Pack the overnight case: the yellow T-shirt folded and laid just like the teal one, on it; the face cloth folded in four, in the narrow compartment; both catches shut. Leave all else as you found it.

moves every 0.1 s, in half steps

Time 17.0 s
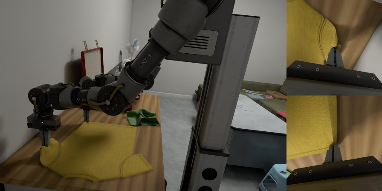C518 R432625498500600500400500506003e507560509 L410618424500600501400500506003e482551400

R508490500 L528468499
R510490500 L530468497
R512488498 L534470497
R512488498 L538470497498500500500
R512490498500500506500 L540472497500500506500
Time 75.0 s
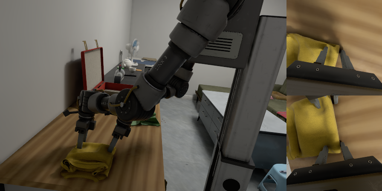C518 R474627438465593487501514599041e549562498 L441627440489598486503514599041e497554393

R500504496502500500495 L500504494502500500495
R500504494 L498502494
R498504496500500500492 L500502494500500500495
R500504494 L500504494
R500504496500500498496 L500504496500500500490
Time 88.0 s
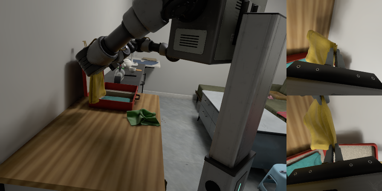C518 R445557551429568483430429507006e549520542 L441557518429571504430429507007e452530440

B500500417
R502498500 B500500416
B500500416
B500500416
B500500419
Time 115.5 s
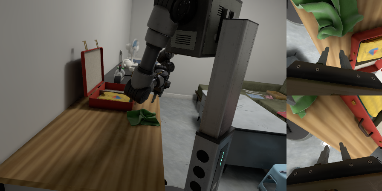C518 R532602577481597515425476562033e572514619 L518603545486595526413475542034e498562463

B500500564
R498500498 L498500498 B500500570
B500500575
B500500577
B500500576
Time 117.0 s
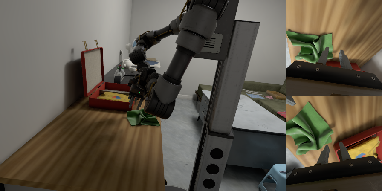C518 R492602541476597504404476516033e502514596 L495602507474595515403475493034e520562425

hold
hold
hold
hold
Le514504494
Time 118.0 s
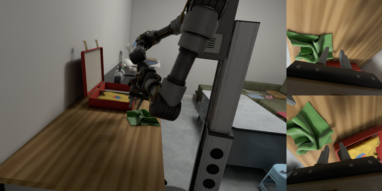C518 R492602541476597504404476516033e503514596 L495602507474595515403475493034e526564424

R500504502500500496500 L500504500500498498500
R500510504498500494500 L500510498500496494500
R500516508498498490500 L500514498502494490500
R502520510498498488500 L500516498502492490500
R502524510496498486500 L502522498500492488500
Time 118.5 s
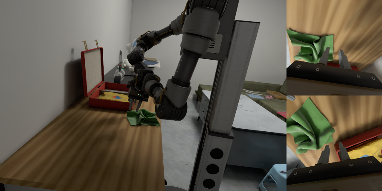C518 R492606543484599503402484515030e504514598 L495606506480597515402482488030e532565426

R502526508496500486500 L500526498500490488500
R502528506498498486500 L500528498500490488500
R502532504498498486500 L500530496500490488500
R504534502496498486500 L502534498502490486500
R504534500496500486500 L504536498502490486500
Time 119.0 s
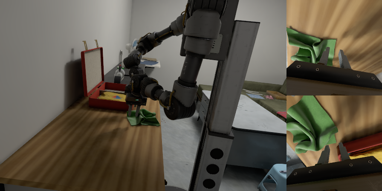C518 R492615544497600500401497514030e506517598 L495614506492599515402495478030e542566432

R504536500498500488500 L504536500500492488500
R502536500498500492500 L502534500500494490500
R502536500498500494500 L502536500502494490500
R502534500500500494500 L502536500502496492500
R502532500500500494500 L502532500502496492500
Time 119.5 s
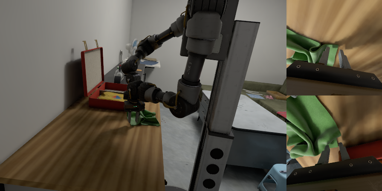C518 R493624544505600499401505514030e507522595 L496624506500599516404505473030e548565439

R502526500500500496500 L502526500502498494500e504498510
R500514500500500498500 L502516500
R500506500
hold
hold
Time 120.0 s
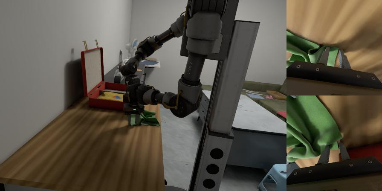C518 R493627544507600499401507514030e507524593 L496627506502599517404507473030e549565441

hold
hold
hold
R500502500
hold
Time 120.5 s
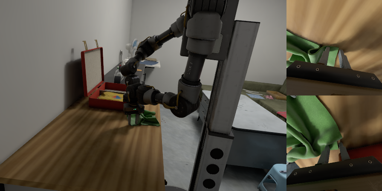C518 R493627544507600499401507514030e507524593 L496627506502599517404507473030e549565440

hold
hold
hold
R500502500 L500502500
R500504500 L500504500
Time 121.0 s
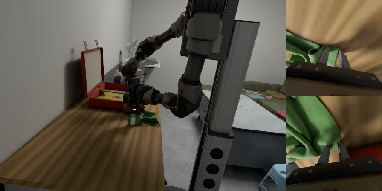C518 R493627544507600499401507514030e507524593 L496627506502599517404507473030e549565440

L500504502
L500504502
L500506500
R500504500 L500506500
L500506500
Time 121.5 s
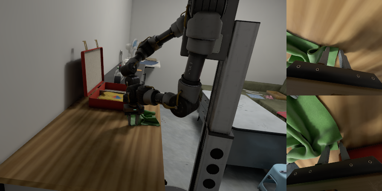C518 R493628544507600499401507514030e507524593 L496628506502599517404507473030e548565441

hold
R502504500 L502506502
R504504500500500500496 L504504502500498500493
R506504500 L506504502
R508504500500500500490 L508504502
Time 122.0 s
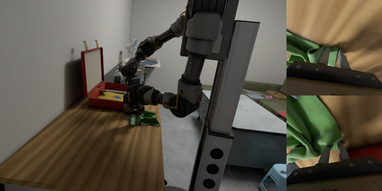C518 R494628544507600499401507514022e507524593 L497628506502599517404507472023e548565440

R508502500500500500490 L508504502
R504502500500500500496 L506506502500500500492
R504504500 L504504500
R504504500500500500496 L504504500500500500497
R506504500
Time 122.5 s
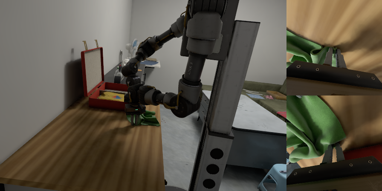C518 R495628544507600499401507514012e508525593 L498628507502599517404507473012e549565440

R506504500500500500497 L506506500500500500497
R508504500 L506504500
R506504500502500500495 L506504500500500500495
R504502502502500500495
R500504502
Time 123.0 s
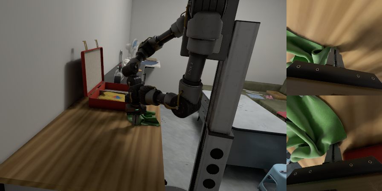C518 R496627544507600499401507514004e508525593 L499628507502598517404507473004e550565440

hold
L502506500
R500504502500500500490
hold
L502504500
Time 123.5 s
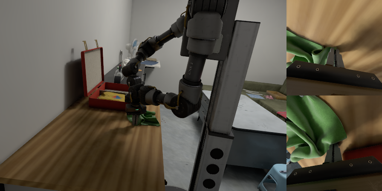C518 R496628544507600499401508514003e508525593 L499628507502599517404507473004e550565440

hold
hold
hold
hold
R502494500500500504500 L500496496498502502500
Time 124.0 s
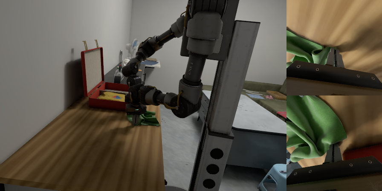C518 R496627544507600499401507514003e508525593 L499628507502599517404506473004e550565440

R502484498502500508500 L500486494498504506500
R502478496502500510500 L498478492498504508500
R502474494502500512500 L500474490498506510500
R502470494502498512500 L498470488496508512500
R502468494502498512500 L496468486496508512500
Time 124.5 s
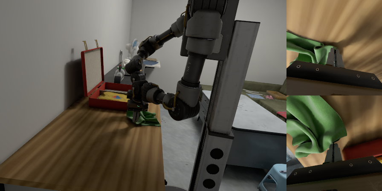C518 R497621543497600500401497513003e509523597 L499621504494599514402497478004e546566433

R500466494502500514500 L494466486496508512500
R498464494501500516500 L494464486496508514500
R498462492501498516500 L497460484496508514500
R496460492502498514500 L495460482496508512500e451494464
R494458490502498512500 L493458482496508512500e447492468
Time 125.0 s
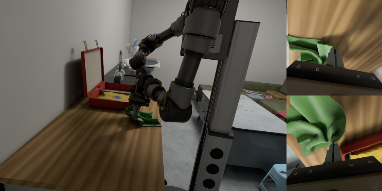C518 R496610541483599501402483512003e508520599 L498610500483598511402485486004e536566423

R494456488502500512500 L491456480496508512500
R492456488502500514500e476482485 L487454478496508514500
R490454486500498514500e467468481 L485454477496508514500
R490454486500498514500e457456475 L483454477496508512500
R490454486500498514500e453450464 L483452477496508512500
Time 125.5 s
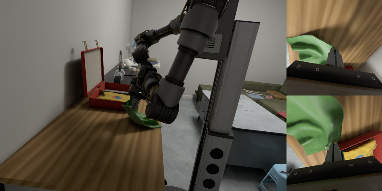C518 R494598537471596501405471511003e501513595 L494598494472596509404472493004e522562415

R488452486502498514500e449450456 L481452475496508514500
R486452486502498512500e450446448 L479452475496508514500
R487454484500500512500e452442442 L479454475496508512500
R489456484500500512500e452438434 L481454475498506512500
R488458486502498510500e458438431 L481458477498504510500
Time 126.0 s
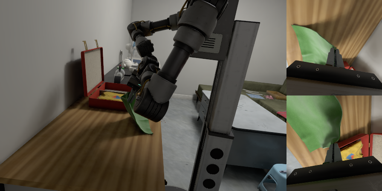C518 R491586533460592500409460510002e488498581 L489585488461592509408461500004e511558409

R486458486502498510500e462436429 L479460477498504510500
R484460485502500508500e466434431 L479460477498504508500
R482460485502500508500e472434431 L479460477500504508500
R482462485500498508500e480436433 L477464477500504508500e491492484
R482466485500498508500e486438438 L479468479498504510500e492492486
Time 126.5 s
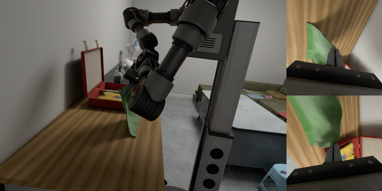C518 R487575529453588500412453508002e480480563 L483575481455589510411455504004e507555404

R482468485500500508500e492442442 L479468481498502508500e488490488
R482468487500500506500e496454454 L479470481498502508500e484488485
R484472487502498506500 L479472481500502508500
R484474487500498506500 L481474483500502508500
R486476490500500506500 L484478485498502506500
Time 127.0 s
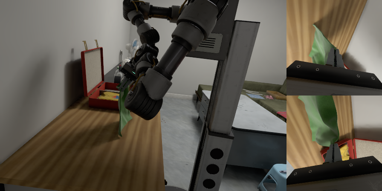C518 R482567526448586500415448508002e479469552 L477568476449586509414449506004e504552401

R488480494500500506500 L486482488498502504500
R492488496 L492488494
L496496498500500502500
hold
hold
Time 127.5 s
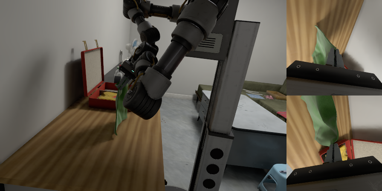C518 R481565525447584500416447508002e479466550 L476566475448585509415448507004e503551400

hold
hold
hold
hold
hold
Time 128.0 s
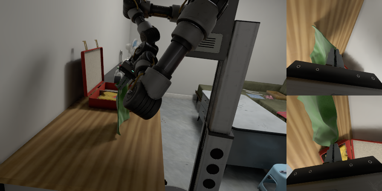C518 R481565525446584500416447508002e479466550 L476566475448585509415448507004e503551400

hold
hold
hold
hold
hold
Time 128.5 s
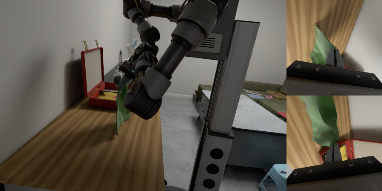C518 R481565525447584500416447508002e479466551 L476566475448585509415448507004e503551400

hold
hold
hold
hold
hold
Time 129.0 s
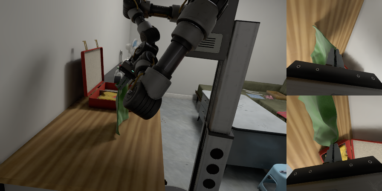C518 R481565525447584500416447508002e479466551 L476566475448585509415448507004e503551400

hold
hold
hold
hold
hold
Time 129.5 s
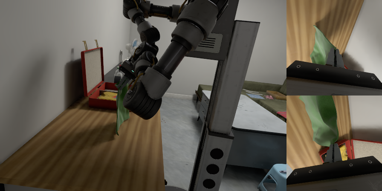C518 R481565525447584500416447508002e479466551 L476566475448585509415448507004e503551400

hold
hold
hold
hold
hold
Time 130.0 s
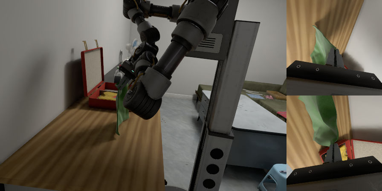C518 R481565525447584500416447508002e479466551 L476566475448585509415448507004e503551400

hold
hold
hold
hold
hold
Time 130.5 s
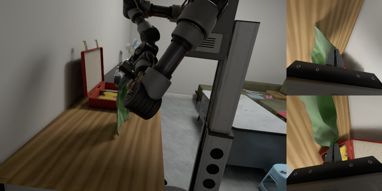C518 R481565525447584500416447508002e479466551 L476566475448585509415448507004e503551400

hold
hold
hold
hold
hold
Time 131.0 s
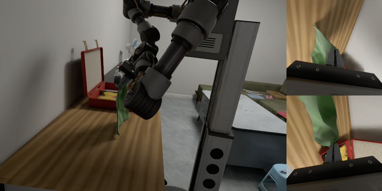C518 R481565525447584500416447508002e479466551 L476566475448585509415448507004e503551400

hold
hold
hold
hold
R490506502500500498500 L492504498502502498500
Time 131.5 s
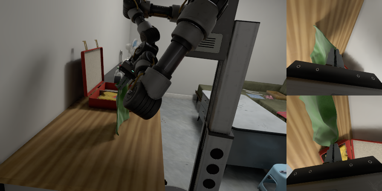C518 R481565525447585500416447508002e479466551 L476566475448585510415448507004e503551400

R480514505500498496500 L482508495504504498500
R472516507498498494500 L474514495502502496500
R472518509498500494500 L472516495500500496500
R470520509498500494500 L470520495500500494500
R472522505498498494500 L470522495500500494500
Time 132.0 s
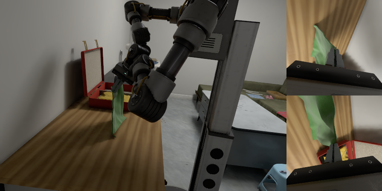C518 R473570527452587499413452508002e480470568 L469570474453588511412452507004e507553398

R470524503500500494500 L468526495498500494500
R468526503500500494500 L468528497498500494500
R468532503498500492500 L466530499498500494500
R470534505498500492500 L468534501498500494500
R470536505500500492500e504518510 L468536499498500494500
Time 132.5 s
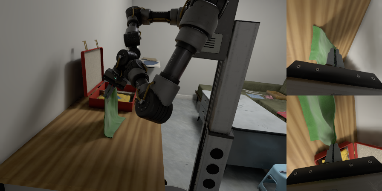C518 R465579528458591499410458508002e483477577 L460579473459591510410458508004e513558404

R468538503500500494500 L468538499498500494500
R466538501500500494500 L466538499498500494500
R466538501500502492500e506538504 L466540501498500494500
R464538503500500492500e508542506 L464540503498500494500
R466540505500500492500e506538500 L464538503496498494500
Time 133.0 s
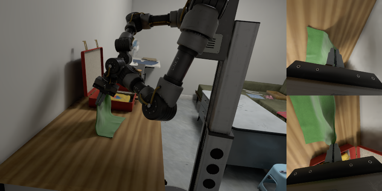C518 R455589528464593500407464508002e484485578 L450589473465593509407464508004e520562415

R466538505500500492500 L464538503496498494500
R466538501500500494500 L466538503498500494500
R466536499500500494500 L466538501498500492500
R466536501500502494500 L466536501498500492500
R466536503500502492500 L466534503498500494500
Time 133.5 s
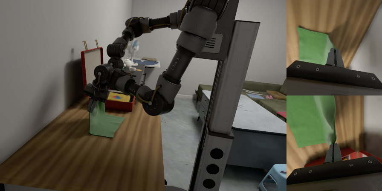C518 R446600529470595500405470508002e484492574 L441600474471596507405471509004e520562429

R466536503500500492500 L468534505498500494500
R468532503500500494500 L468532503498500496500
R470530503502500496500 L470532503498500496500
R472530501502500496500 L472530503498500496500
R472528501500500496500 L474526503498498494500
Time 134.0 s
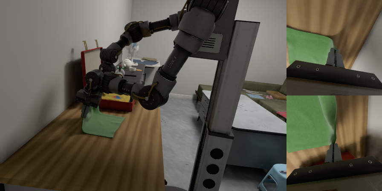C518 R437608530475597501403475508002e484499566 L433609475476597505403475509004e515559438

R476526503500500496500e507532474 L476524501
R478522503500500496500 L478522501498500496500
R482522503502502496500 L480520501
R482518501502500496500 L482516501500500496500
R490510500 L490510500500500498500
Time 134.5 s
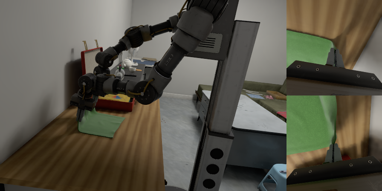C518 R432614530479598502403479508002e486507557 L427614475479598504403479509004e510556443

R496502500500500500500
hold
hold
hold
hold
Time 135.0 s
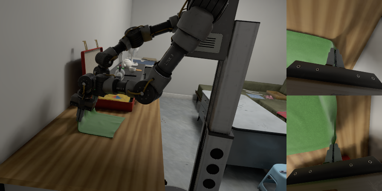C518 R432614530479598502403479508002e486507556 L427614475479598504403479509004e510555444

L500502498
L500502498500500498500
hold
hold
hold
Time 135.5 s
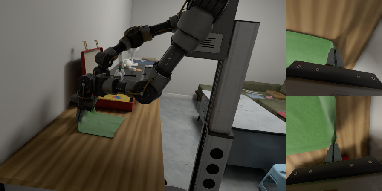C518 R432614530479598502403479508002e486507556 L427614475480598504403479509004e509555444

R506490498500502498500 L504490498
R512478498 L508480496500502502500
R516472501500502500500 L512476494
R520472499500504502500 L514478494500502500500
R524476499 L516480497500504502500
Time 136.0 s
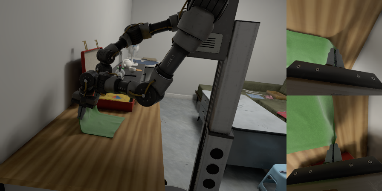C518 R436608530478597503403478511002e485503562 L430609474478597504403478510004e511557441

R526478497500504500500 L520484497
R532482497500504502500 L526486495500502504500
R536484495500502504500 L532488493500502506500
R542486495500502506500 L538490493500502506500
R546488494500502506500 L540492491500502506500
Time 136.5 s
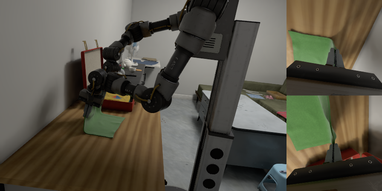C518 R445604529474597503404474513002e485499570 L438606473473596505405473512004e518561434

R546492494502502506500 L540496493502502506500
R546496494502502506500e502498510 L538500491502502506500
R546502494502502508500 L538504493502502508500
R546508494502502510500 L538510491502502510500
R546516492502502510500 L538514493502504510500
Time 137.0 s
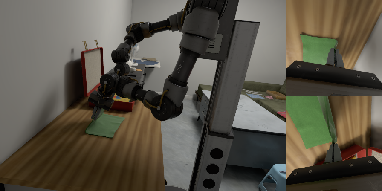C518 R456604527468594505407467514002e486501574 L447607471467594507407467513004e528564425

R546520494502502510500 L538518493502504510500
R544524493502502510500 L536520493502502510500
R540524493502502510500 L534522493500502510500
R538524493502502510500 L530520495502502512500
R536526493502500510500e510530486 L528522495502500512500
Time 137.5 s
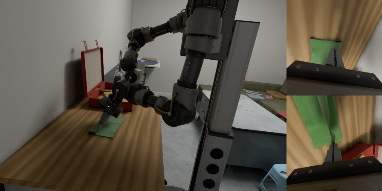C518 R469611526458591507411458515002e490509573 L458612469458590509411457515004e538566417

R532526495502500510500 L528522495502500510500
R530526495502500510500e518540497 L526524495502500510500e527500477
R528526497502500510500e526546505 L522524495502500510500
R526528497502500510500e524540501 L520524497502500508500
R522526497502500510500 L518522499502500508500
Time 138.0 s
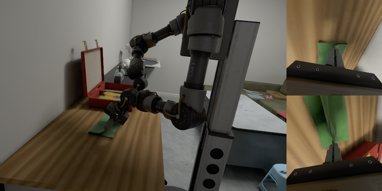C518 R476618524451587508415450514002e494519572 L464619468451586510415450514004e546566412

R520526497502500508500 L516522497502500508500
R516522497500500506500 L514520496500500508500
R512518496500500506500 L512518498500500506500
R508510500 L506510498
R504504500 L502502500
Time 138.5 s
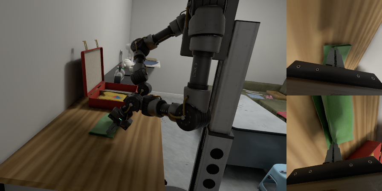C518 R479622524447584509417446514002e497523569 L467623467446584510417445514004e550565411

hold
hold
R500502500 L500502500
R500508504 L500508500498500498500
R502514506500500496510e504506508 L500512498498500496510
